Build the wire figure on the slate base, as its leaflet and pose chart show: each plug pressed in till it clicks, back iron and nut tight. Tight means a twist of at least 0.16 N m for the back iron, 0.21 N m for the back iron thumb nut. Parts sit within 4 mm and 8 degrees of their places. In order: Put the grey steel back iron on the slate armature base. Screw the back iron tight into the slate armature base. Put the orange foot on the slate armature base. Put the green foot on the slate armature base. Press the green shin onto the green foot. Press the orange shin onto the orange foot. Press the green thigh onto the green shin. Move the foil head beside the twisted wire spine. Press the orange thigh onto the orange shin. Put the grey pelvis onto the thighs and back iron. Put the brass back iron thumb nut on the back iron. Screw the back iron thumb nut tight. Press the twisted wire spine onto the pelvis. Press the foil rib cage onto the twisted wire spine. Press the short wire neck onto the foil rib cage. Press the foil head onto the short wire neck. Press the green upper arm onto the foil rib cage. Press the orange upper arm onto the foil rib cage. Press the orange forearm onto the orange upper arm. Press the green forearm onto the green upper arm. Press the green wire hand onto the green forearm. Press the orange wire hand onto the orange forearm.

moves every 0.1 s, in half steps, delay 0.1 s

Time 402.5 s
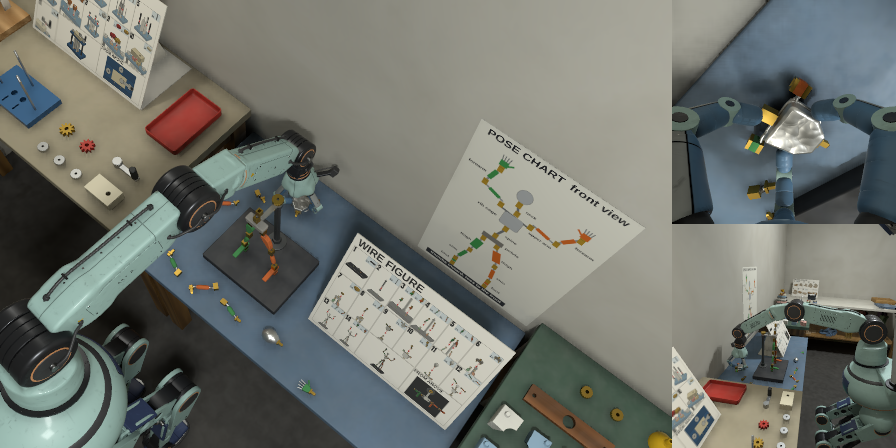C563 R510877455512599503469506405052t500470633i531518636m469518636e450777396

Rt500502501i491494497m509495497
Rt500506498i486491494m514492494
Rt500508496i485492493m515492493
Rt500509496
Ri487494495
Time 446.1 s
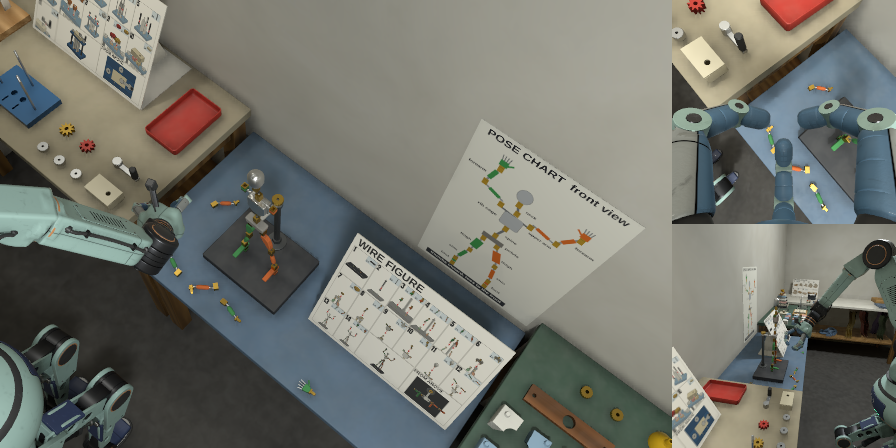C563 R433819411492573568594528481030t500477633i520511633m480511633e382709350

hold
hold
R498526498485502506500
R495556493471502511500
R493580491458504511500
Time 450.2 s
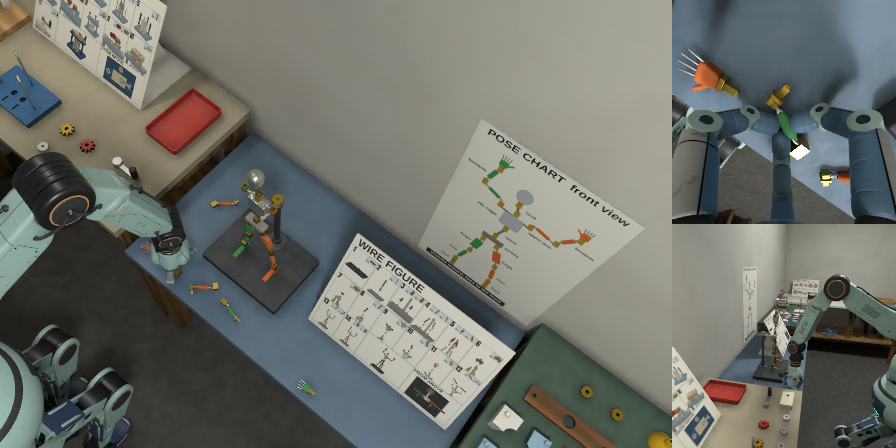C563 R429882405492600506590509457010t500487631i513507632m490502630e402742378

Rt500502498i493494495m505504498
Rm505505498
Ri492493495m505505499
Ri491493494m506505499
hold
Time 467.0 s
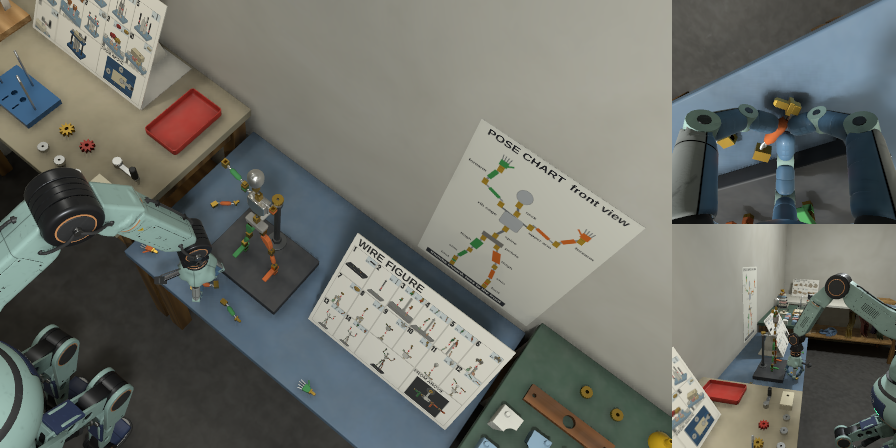C563 R448876392500600500504500600010t500485632i510507632m491507631e407741370

hold
hold
Rm500493498
hold
R504484498504504500500
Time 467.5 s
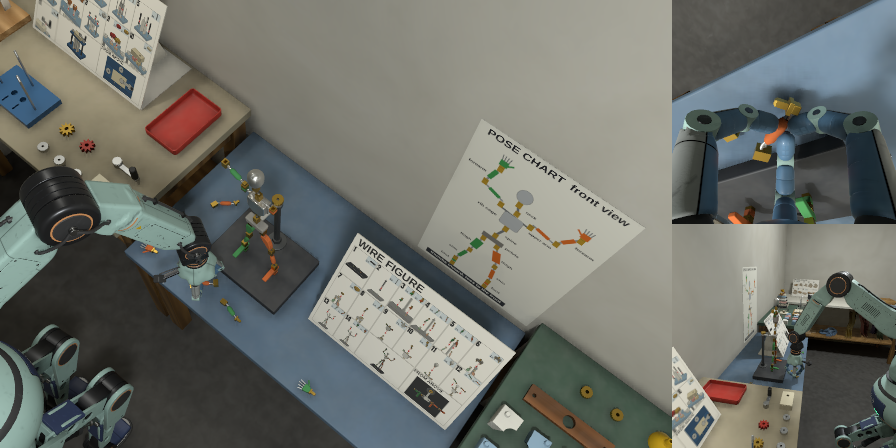C563 R448875392500600500504500600010t500485632i510507632m491507631e406739370

R512454497508510501500
R525424497518518504500
R537406494529526507500
R549394494539534509500i496492495m501492497
R553388494547536507500t500508495i495491493m502492496
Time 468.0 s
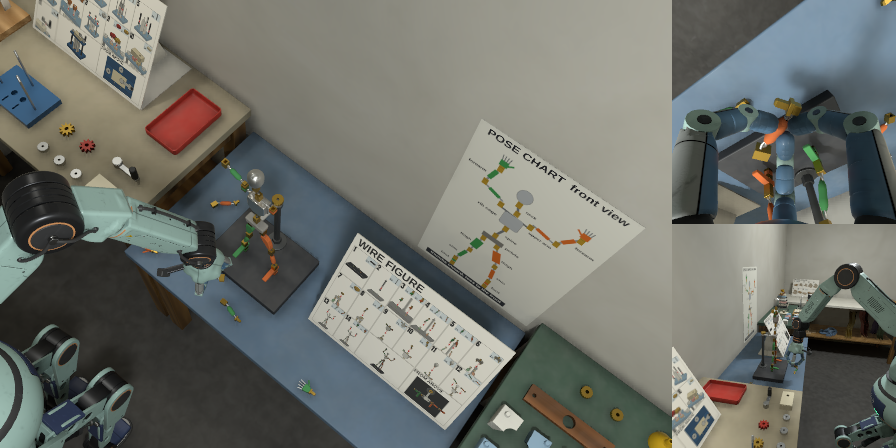C563 R455857391498599517521484597010t500485632i510507632m491507631e404731362

R557382496556536504500t500509494i494490492m503491495
R557384496561534499500
R559382497563532493500t500509495m503490495
R557384496564528487500
R555386496563526481500
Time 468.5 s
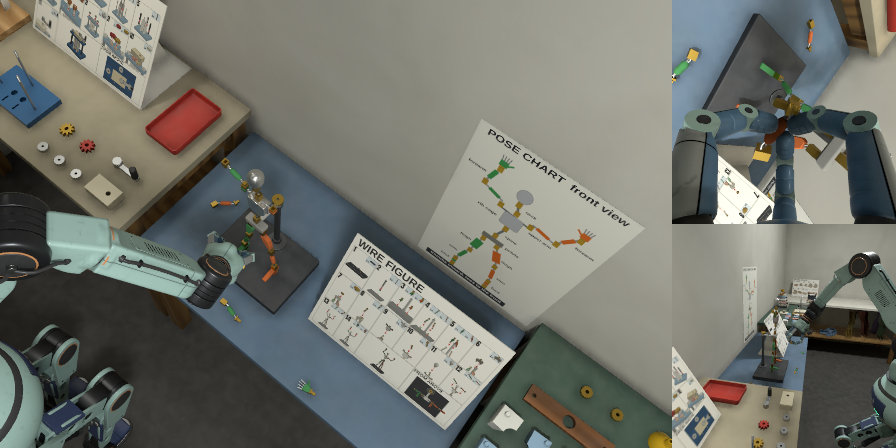C563 R472822391514573567546435561010t500485632i510506632m491507631e399718344

R557386494563526475500
R557388494560526471500
R557388496556528464500
R553398498549528461500
R546410499541526460500
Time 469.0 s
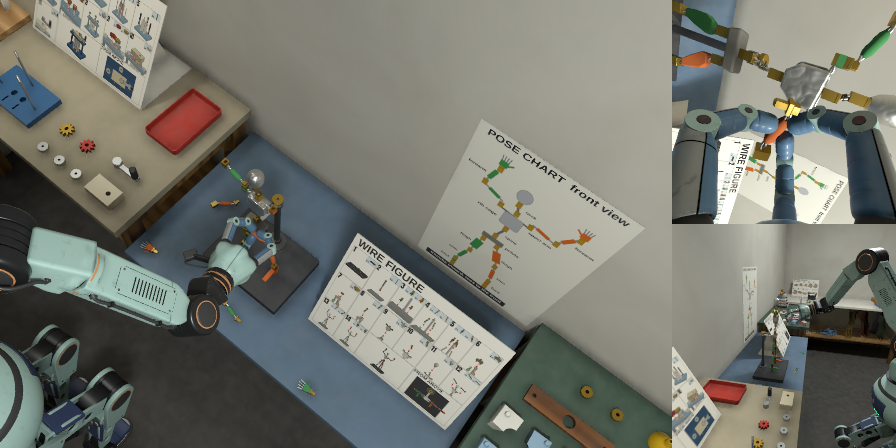C563 R486793390544528585533407513010t500485632i510506632m491506631e396715340

R540434507532520467500
R534464518523514476500
R526488521512510485500
R513498514
R502500504502502498500
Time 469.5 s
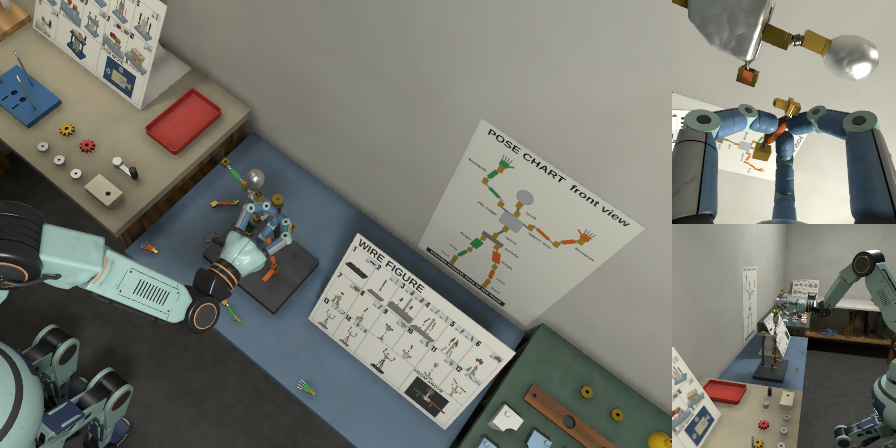C563 R496779393559499581511401490010t500485632i510506632m491506631e399717342

hold
hold
R503508510502500498500
R506512521502502498500
R509514523502504498500
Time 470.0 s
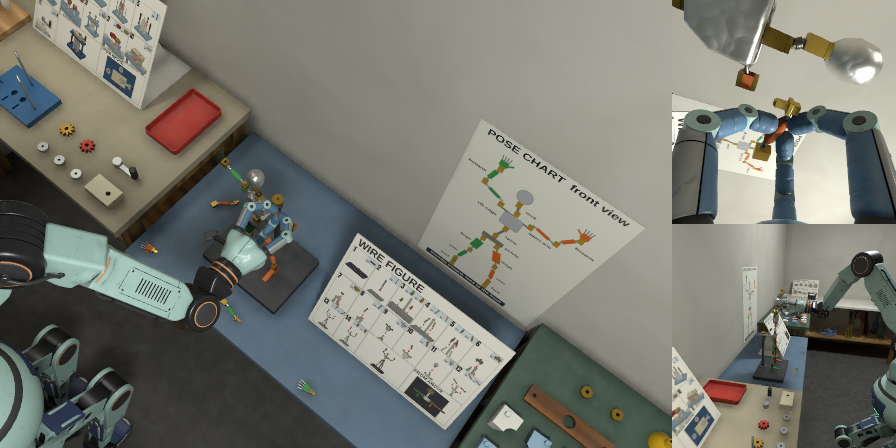C563 R496780394560497580510401488010t500485632i510506632m491506631e400718343

R506512519502504496500
R503512508
R502508502
hold
hold
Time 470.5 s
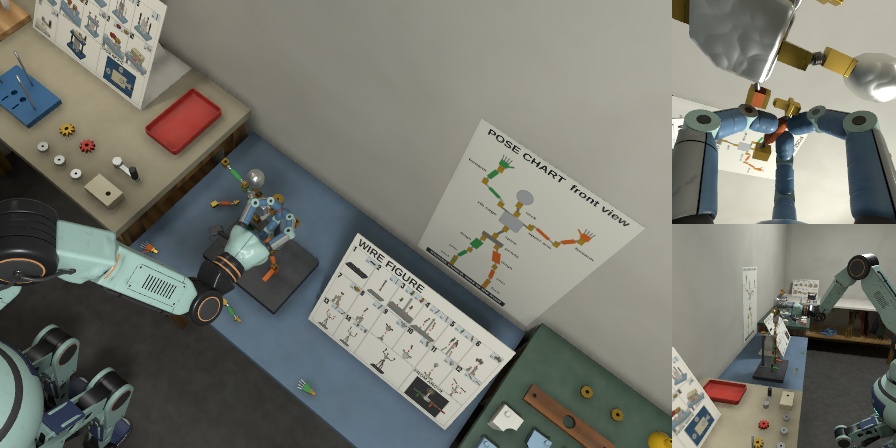C563 R498783397561495579508401487010t500485632i510506632m491506631e402721345

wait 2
R498502500
R498506500500498500500
R500510500
R502514500
R500514500
R500514500
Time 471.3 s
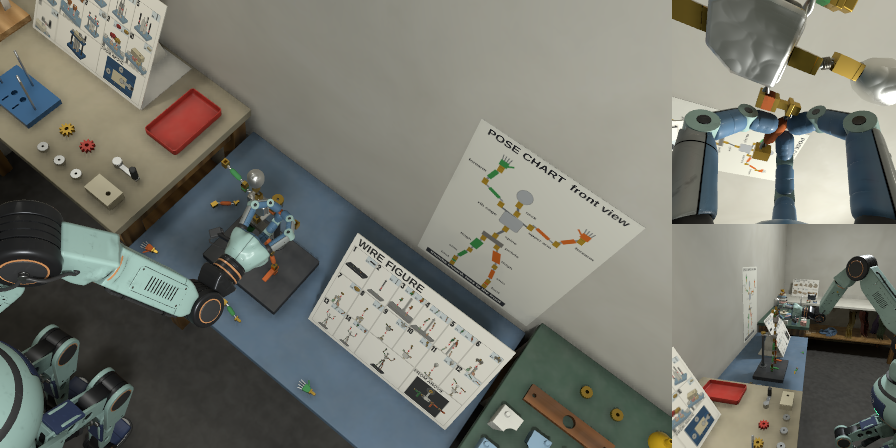C563 R497785397561495579508401487010t500485632i510506632m491506631e403722345

R500514500
R500512500
hold
hold
R500502502
R500498502
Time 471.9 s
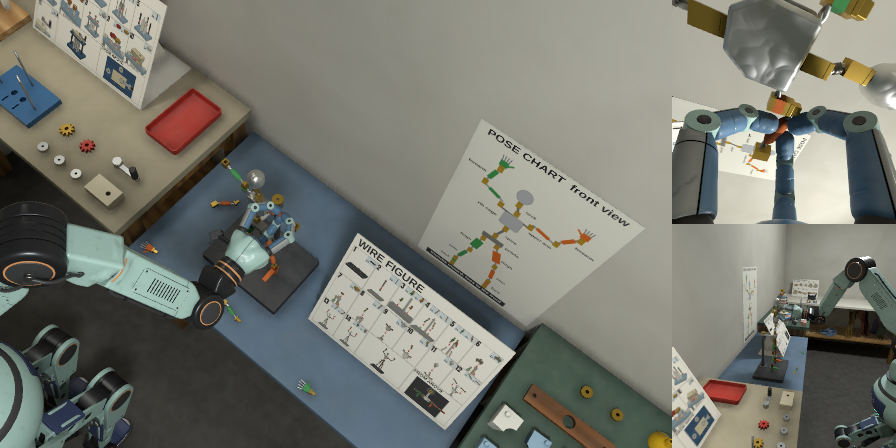C563 R497787397561494579508401487010t500485632i510507632m490507631e405723345

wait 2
Rt500507496i495494494m502493496
Rt500502499i498497498m501497499
Rt500499500i501501500m499501500
Rt500497500i502501500m498501500
Rt500498500
hold
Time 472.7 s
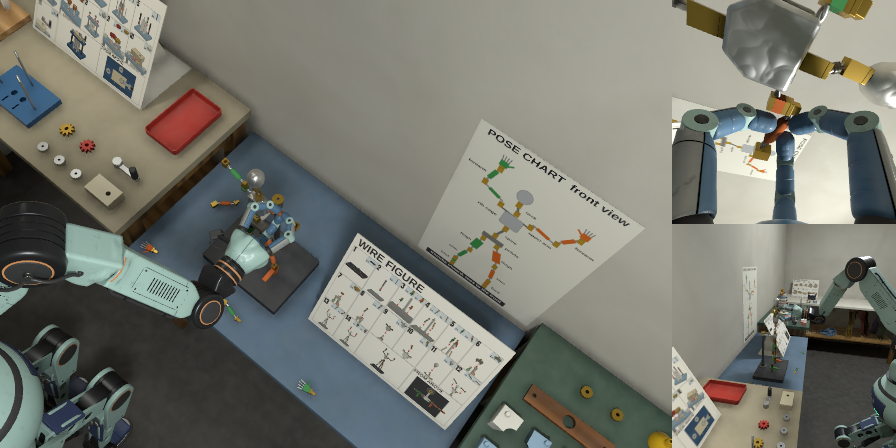C563 R497787397561495579508401487013t500483632i511507632m490507631e405723345

R500500500
hold
R498500498
R491500489
R486500480
R489500487t500501500i502501500m498501500
R496500496t500501501i502501501m497501501
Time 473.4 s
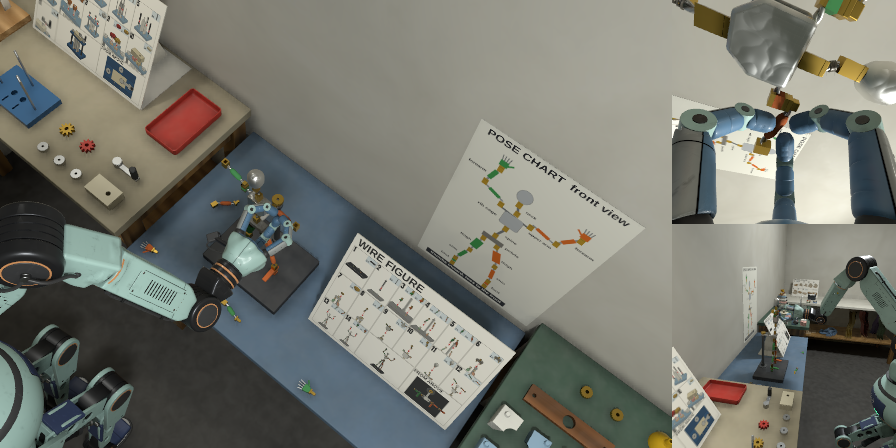C563 R496787395561495579508401487014t500483632i512507632m489508631e404722345

Ri502501501
Rt500500501
R496502498t500494500i506503500m494503500
R478510485500492498500t500494500i506503500m494503500
R456522479499480492500
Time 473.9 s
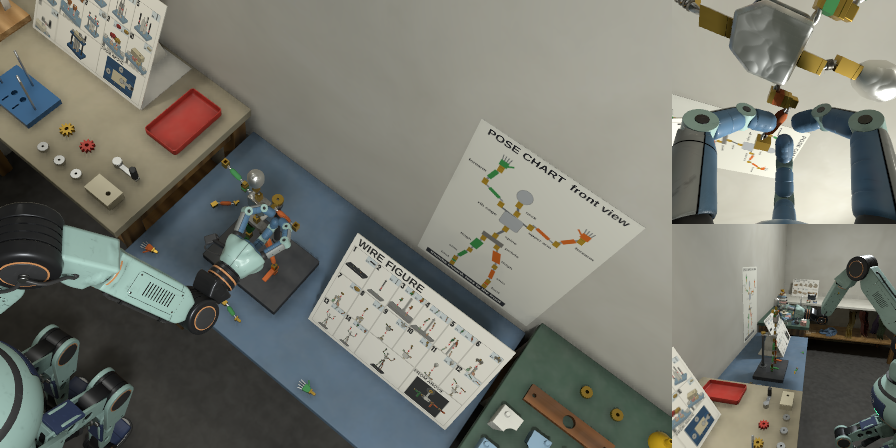C563 R494787394560495580508401487022t500481633i516510632m484510632e404722344

R440542495498460482500
R427558520497438473500
R422566531490426467500
R418568533485422458500
R426564532477424453500
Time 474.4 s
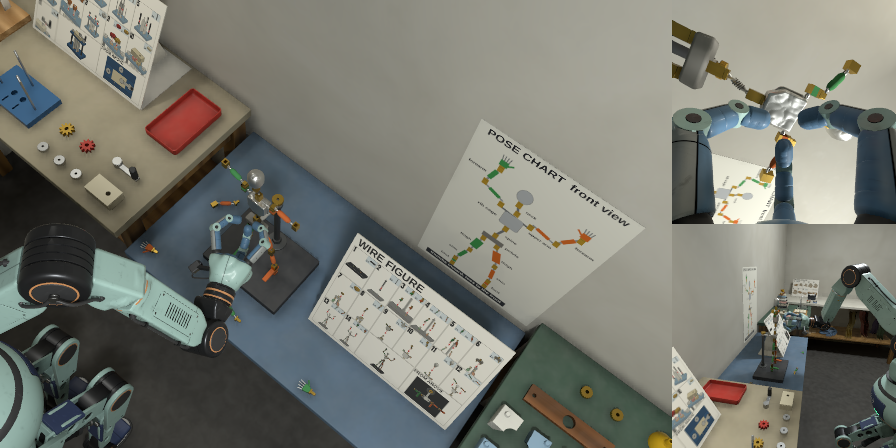C563 R477799397522491597494400493030t500477632i520511632m480511632e415733340

R438562531469430450500
R442570532459432455500
R444580534448436462500
R447588540438454477500
R444594548429472486500
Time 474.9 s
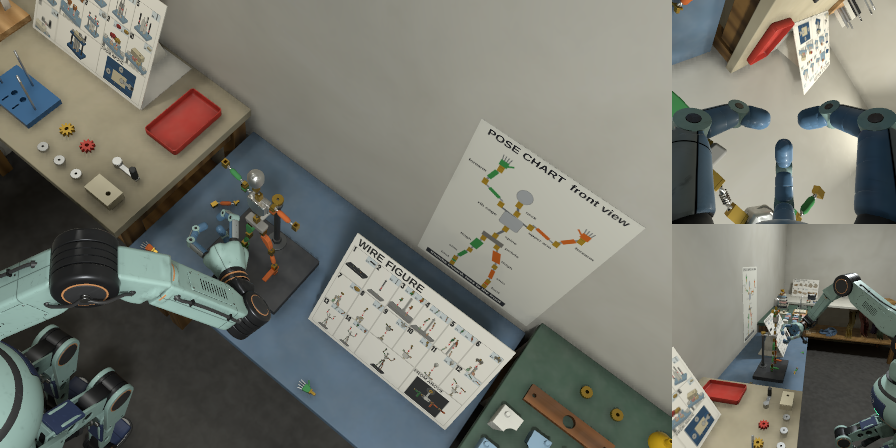C563 R458819406462527588455411508030t500477632i520511632m480511632e420742346

R447598554434486476500
R455600557444488459500
R463600560454478442500
R476594566459468433500
R501574581460470441500
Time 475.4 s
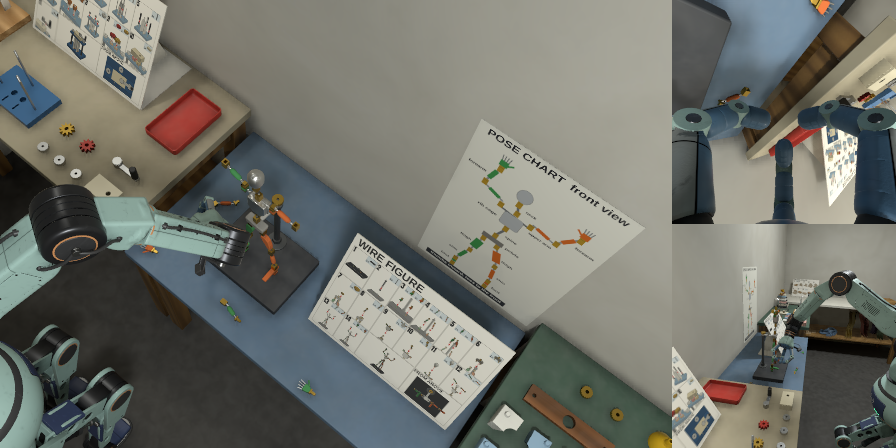C563 R446848419465578551428442539030t500477632i520511632m480511632e410738364

R519558597459478455500
R534542594459492469500
R539528581460506479500
R539518563462516480500
R535512546468518480500
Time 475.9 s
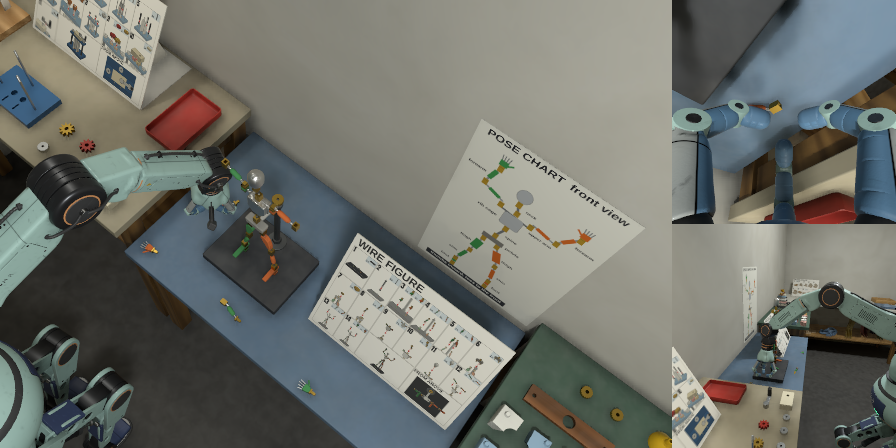C563 R452863441491599513409487539030t500477632i520511632m480511632e403753384

R526504535476516481500
R517500524481512486500
R509500513489508491500
hold
R500500498
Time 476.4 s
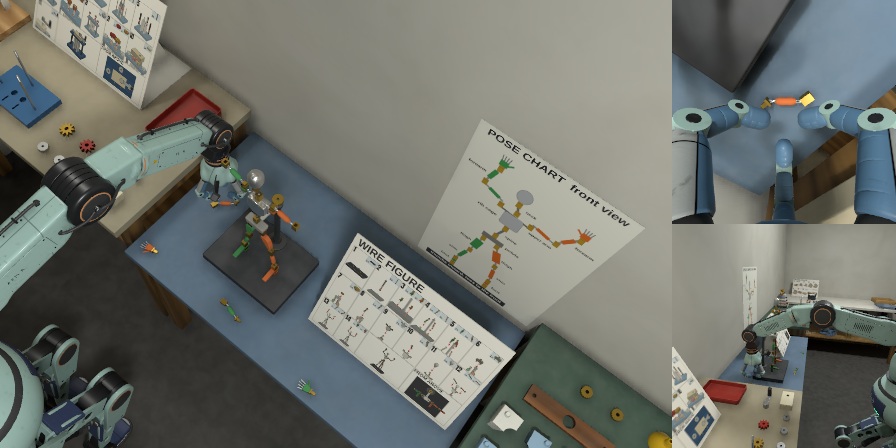C563 R458864449505600492414508551030t500477632i520511632m480511632e402769393

hold
R500502498
R500520500500498500500
R500540498
R500550498
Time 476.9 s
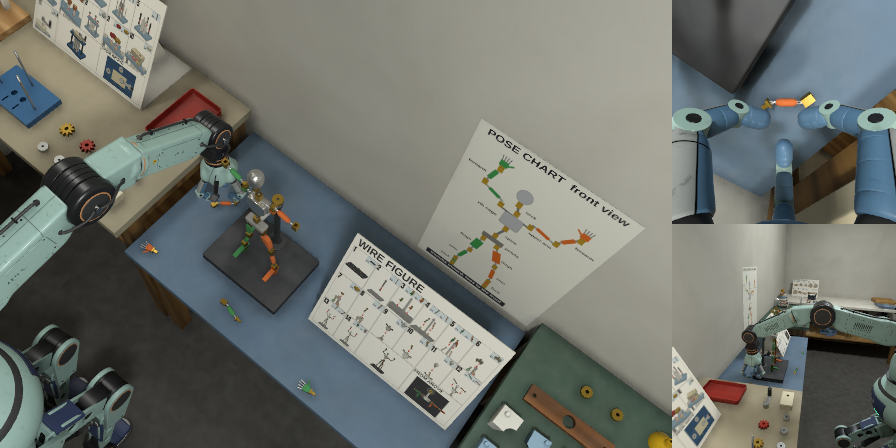C563 R458866449506600492414509551030t500477632i520511632m480511632e402770394

R500550498
R500546498
R500540498502498500500
R500532500
R500522500
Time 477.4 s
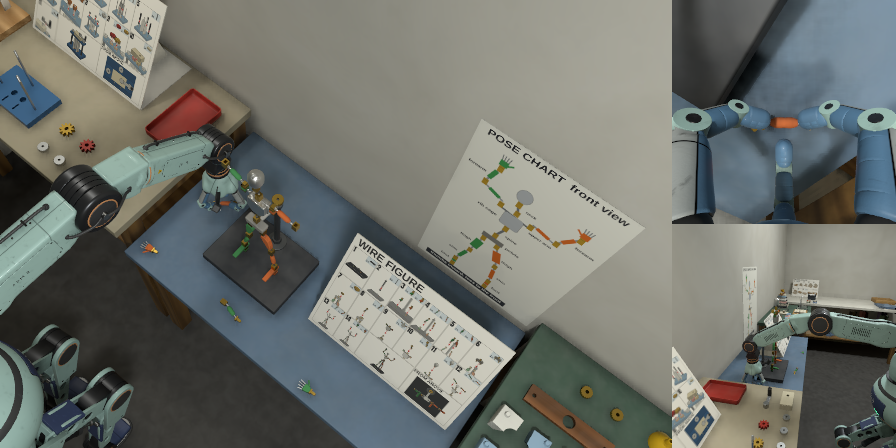C563 R458879449506600493414508550030t500477632i520511632m480511632e403779394

R500514500
hold
hold
hold
Rt500506500i496498500m504498500
hold
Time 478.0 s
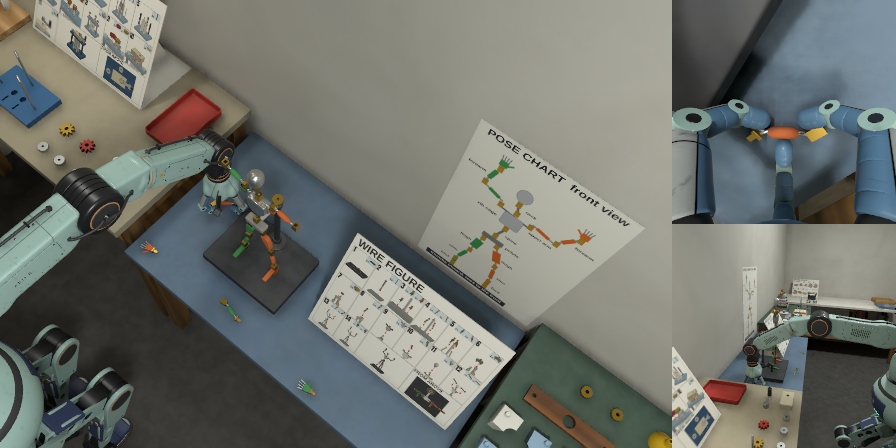C563 R458881449506600493414508550030t500477632i520511632m480511632e403781394

Ri496498500m504498500
Rt500504500i496497500m504498500
Rt500503500i496497500m504498500
Rt500503500i496497500m504498500
Rt500499500i496498500m500499500
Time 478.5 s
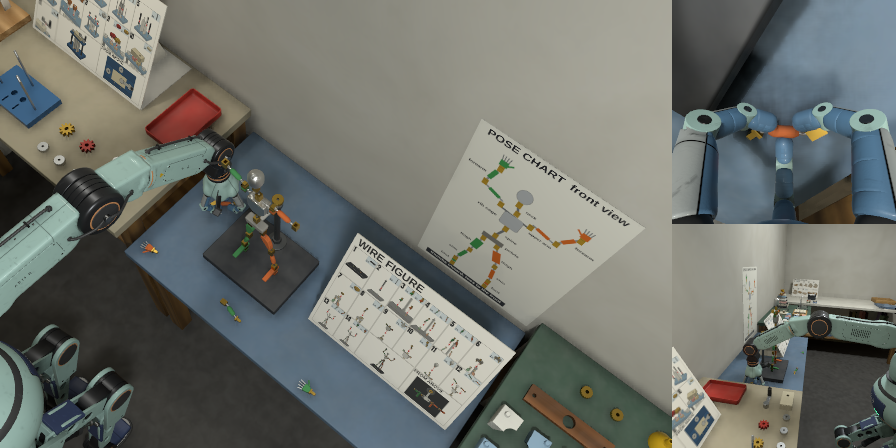C563 R458881449506600493414508550017t500485633i514508633m485509633e403781394

Rt500499500i499500500m500499500
Rt500503498i495498497m505497497
Rt500508495i491495493m510494493
Rt500510493i488494490m513493490
Rt500509494i489495492
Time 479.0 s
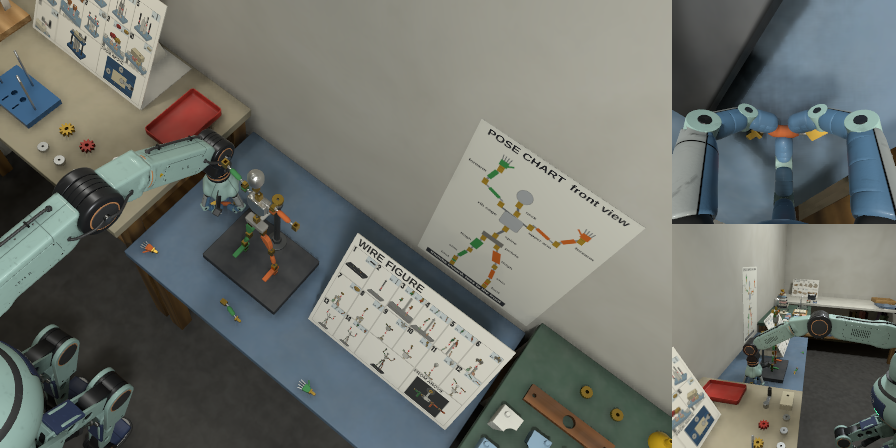C563 R458881449506600493414508550013t500486632i511506632m486508632e403781394

Ri490498494m513492492
Rt500507496m512491493
Ri491501495
Rm511491492
Ri490502495
